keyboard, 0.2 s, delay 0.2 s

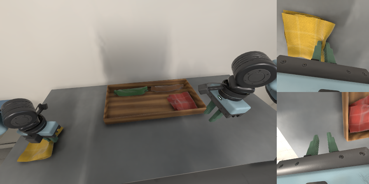R 280 350 225, -1 100 0, -12 0 99, 24. L -385 481 184, -9 100 0, 100 9 2, 10. Base. Head -7 45. Camera 511, 0 70 71, 100 0 0

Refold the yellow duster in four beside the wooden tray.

L> d4 r23 w5 x2
